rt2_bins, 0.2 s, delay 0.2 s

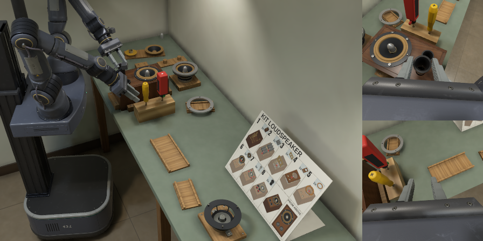R 438 -229 1019, 68 1 -73, 1 -100 0, 36. L 364 73 1003, 50 -56 -66, -75 -67 0, 41. Base. Camera 502 -1731 2109, 7 77 -63, 100 -9 0

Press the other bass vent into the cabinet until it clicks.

0 128 128 128 128 128 128 171 129 129 124 127 129 128 183 128 128 128
